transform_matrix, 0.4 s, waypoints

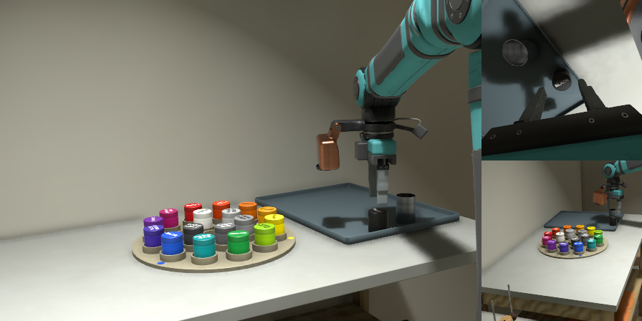R 630 -238 84, 0 0 -100, -91 41 0, 60. Camera -281 459 362, 91 -39 -17, -40 -92 -5
matrix: -0.408 -0.913 -0.001 0.630 -0.913 0.408 0.001 -0.238 0.000 0.002 -1.000 0.084; gripper: 0.060

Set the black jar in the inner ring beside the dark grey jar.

matrix: -0.408 -0.913 -0.001 0.631 -0.913 0.408 0.001 -0.238 -0.001 0.002 -1.000 0.036
